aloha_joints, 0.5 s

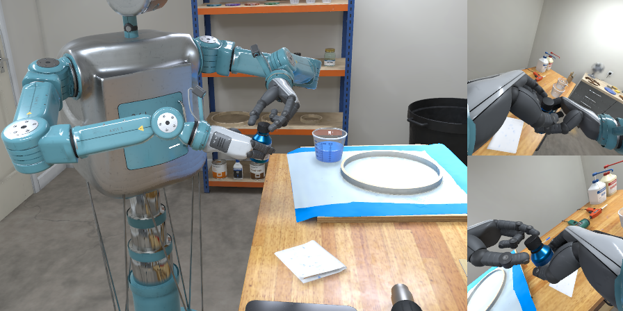R joints 78 31 -77 99 55 -31 105, 541 55 276, -6 92 -40, 99 1 -12, 16, tips 15 22 124, 17 60 125, 6 46 60. L joints 77 46 -64 113 55 -47 103, 537 53 333, 12 -86 -50, -99 -15 2, 26, tips 15 -19 124, 15 -76 125, 7 -43 74. Torso joints 397. Camera 1312 -589 660, -75 54 -37, 60 80 -4
[1.340, 0.803, -1.124, 1.978, 0.957, -0.812, 1.800, 0.27, 0.015, -0.019, 0.124, 0.015, -0.076, 0.125, 0.007, -0.043, 0.074, 1.358, 0.544, -1.351, 1.730, 0.955, -0.546, 1.837, 0.17, 0.015, 0.022, 0.124, 0.017, 0.060, 0.125, 0.006, 0.046, 0.060, 0.397]

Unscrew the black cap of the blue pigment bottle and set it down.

[1.368, 0.764, -1.115, 1.683, 1.678, -0.730, 0.951, 0.27, 0.015, -0.018, 0.124, 0.015, -0.075, 0.125, 0.007, -0.043, 0.074, 1.374, 0.454, -1.283, 1.397, 1.900, -0.671, 0.797, 0.02, 0.020, 0.073, 0.099, 0.027, 0.009, 0.087, 0.006, 0.045, 0.063, 0.396]
